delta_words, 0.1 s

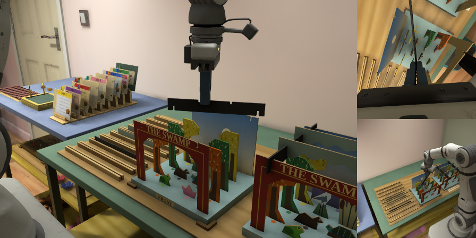R 56 187 648, -1 100 1, -22 1 -97, 2. Base. Camera 411, 0 34 94, 100 1 0

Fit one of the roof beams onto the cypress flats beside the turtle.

R right 1 down 1 near 1 ccw 1 close 2
